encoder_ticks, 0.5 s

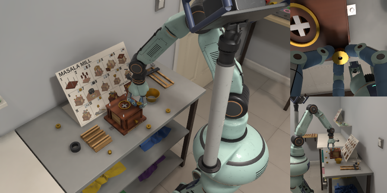R joints -25 19 121 -7 35 159, 369 166 118, 2 -2 -100, -62 -78 0, 19, tips 0 -16 146, 17 10 146, -15 9 146. Torso joints 305. Base. Camera -310 814 1049, 51 -52 -68, -70 -71 2
1765,2260,3424,1966,2445,3860,19,0,-16,146,17,10,146,-15,9,146,305,0,0,2048

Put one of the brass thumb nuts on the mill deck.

1767,2255,3428,1975,2441,3677,34,0,-24,146,22,13,147,-21,12,147,305,0,0,2048
